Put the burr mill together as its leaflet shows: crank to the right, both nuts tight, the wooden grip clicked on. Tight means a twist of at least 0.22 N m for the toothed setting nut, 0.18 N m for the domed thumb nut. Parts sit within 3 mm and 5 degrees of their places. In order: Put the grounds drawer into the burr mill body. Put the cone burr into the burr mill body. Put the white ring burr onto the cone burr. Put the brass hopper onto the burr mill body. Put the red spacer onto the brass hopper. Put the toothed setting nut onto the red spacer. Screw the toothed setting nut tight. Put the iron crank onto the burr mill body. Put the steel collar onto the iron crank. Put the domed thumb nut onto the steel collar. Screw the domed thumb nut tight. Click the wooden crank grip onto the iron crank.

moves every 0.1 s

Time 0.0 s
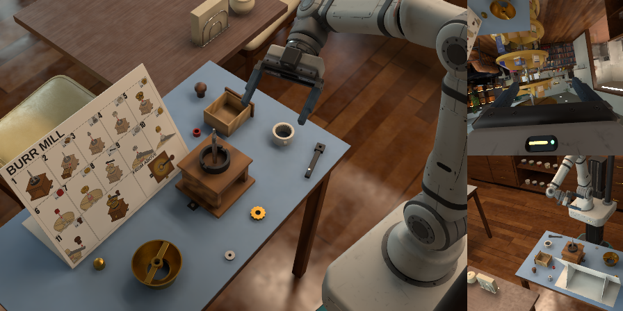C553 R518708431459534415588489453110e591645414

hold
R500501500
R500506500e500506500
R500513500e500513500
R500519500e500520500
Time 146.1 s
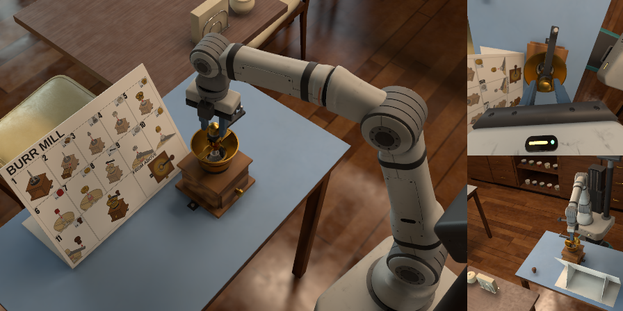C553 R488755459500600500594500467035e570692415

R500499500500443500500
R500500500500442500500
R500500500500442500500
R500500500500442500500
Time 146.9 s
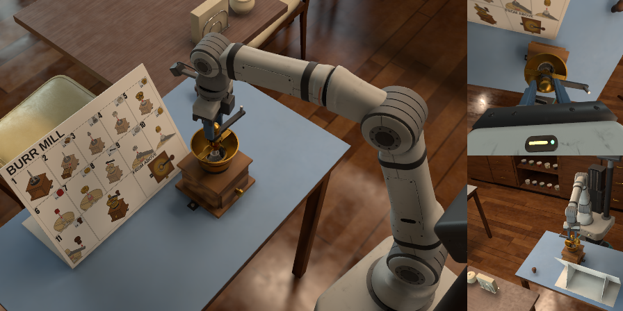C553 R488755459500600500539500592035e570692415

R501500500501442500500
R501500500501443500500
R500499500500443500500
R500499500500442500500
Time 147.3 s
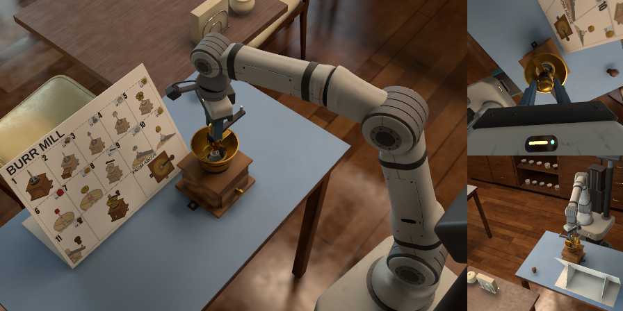C553 R489755459500600500461500592035e570692415

R500500500500442500500
R500500500501442500500
R500500500500442500500
R500500500500442500500
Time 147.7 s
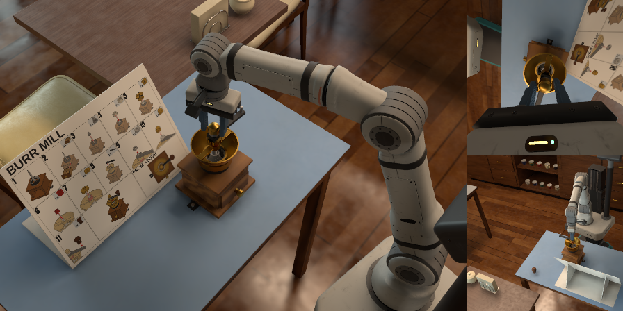C553 R488755459500600500403500526035e570692415

R500499500500442500500
R500500500500442500500
R500500500500444500500
R501500500500450501500
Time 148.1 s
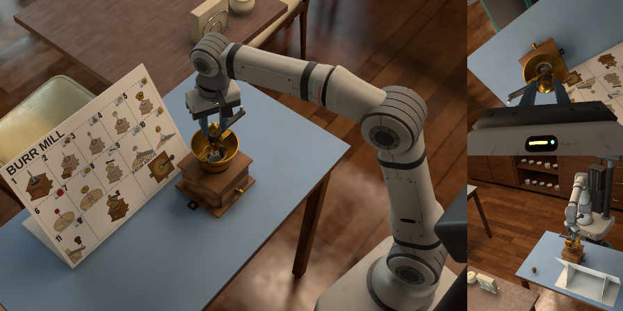C553 R488755459500600500414500450035e570693415

R500499500500460501500
R500500500500476500500
R500500500
hold
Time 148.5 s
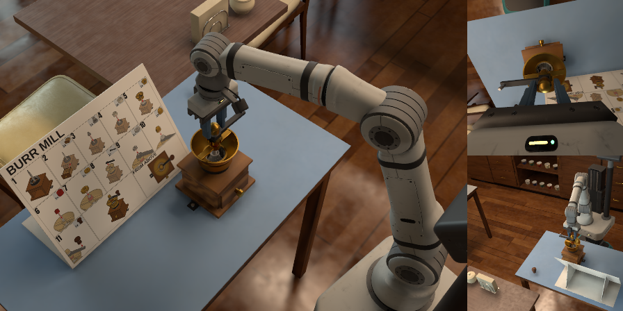C553 R488755459500600499432500427035e570693415

R500499500500500500479
R500500500
hold
hold
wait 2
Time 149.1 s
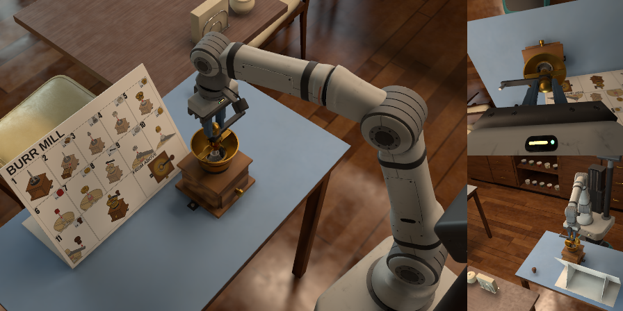C553 R489755459500600500432500427027e570693415

R500500499500515500500
R500500499500531500500
R500500499500545500500
R500500499500553500500
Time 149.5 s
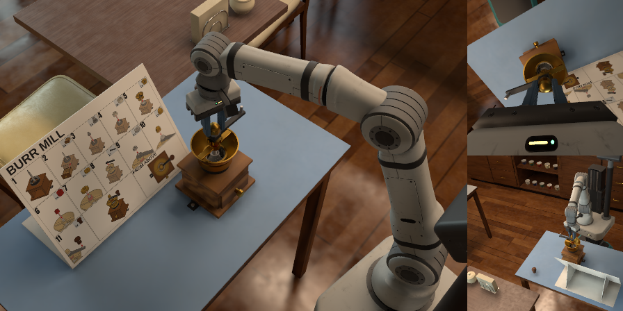C553 R489755459500600500415500448027e570692415

R500500499500557500500
R500500499500558500500
R500500499500558500500
R500500499500559500500
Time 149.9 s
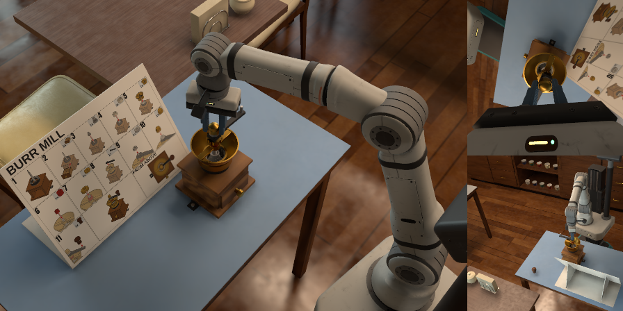C553 R489755459500600500405500532027e570692415

R500500499500559500500
R500500499500559500500
R500500499500558500500
R500500499500558500500
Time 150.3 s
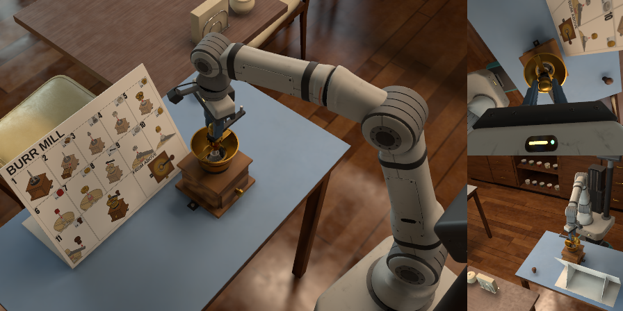C553 R489755459500600500458500591027e570692415

R500500499500558500500
R500500499500559500500
R500500499500559500500
R500500499500558500500
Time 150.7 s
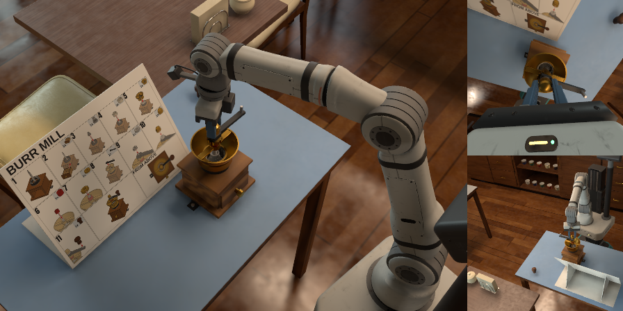C553 R489755459500600501527499596027e570692415

R500500499500558500500
R500500499500559501500
R500500499500559501500
R500500499499558500500
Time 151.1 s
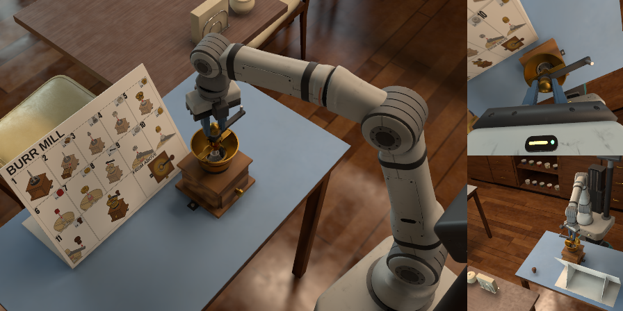C553 R489755459500600501592499538027e570692415

R500500499499558500500
R500500499499559501500
R500500499500558501500
R500500499500558500500
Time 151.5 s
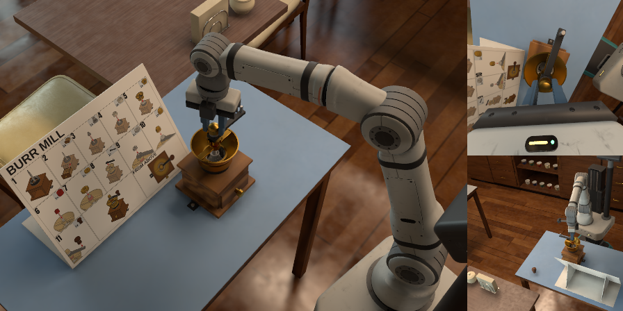C553 R489755459500600500591500460027e570692415

R500500499500558500500
R500500499500558500500
R500500499500558500500
R500500499500557500500
